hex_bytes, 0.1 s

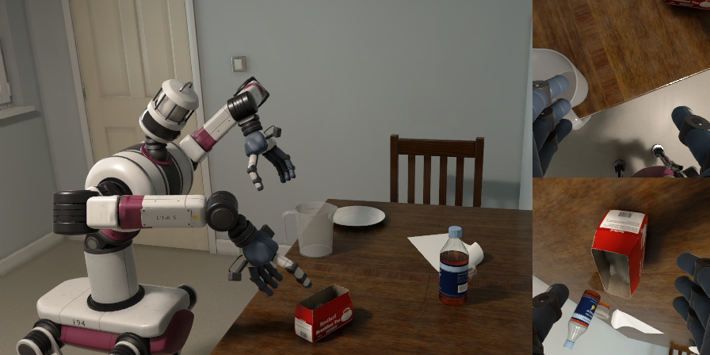R 12 603 1173, 57 82 10, -62 35 70, 99, tips 0 -59 146, 23 58 147, 0 58 147, -23 58 147. L -9 475 1561, 33 88 -33, -71 0 -71, 95, tips 0 57 145, 23 -55 147, 0 -55 147, -23 -55 147. Camera 1488, -2 29 96, 100 6 0

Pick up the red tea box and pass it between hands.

7E67C385976183584135F8008008008008008008008008008008008008008008008008008003E2800800800800800800800800800800800800
